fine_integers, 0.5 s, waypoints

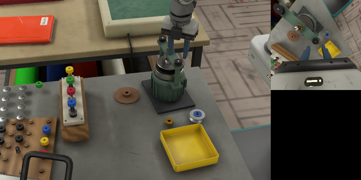R 551 122 256, 0 1 -100, -80 60 1, 40. Base. Camera 920 1184 1020, -16 -75 -64, -98 21 0
55053,12246,25554,-14117,28043,155,3985,0,0,0

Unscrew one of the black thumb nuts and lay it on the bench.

54324,11210,23921,-11437,29210,7,3985,3,0,0
